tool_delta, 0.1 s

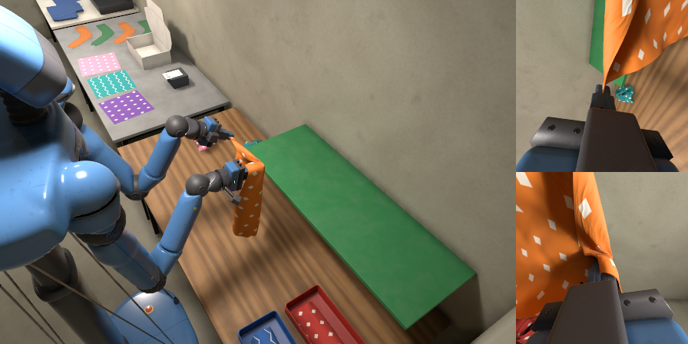R 20 869 861, 84 17 51, 15 -98 9, 6. L -89 870 1036, 72 53 45, -45 85 -27, 2. Base. Camera 1348, 1 72 70, 100 -2 0

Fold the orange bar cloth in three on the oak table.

R500500500500500500494 L500501500500500500498 B500500500
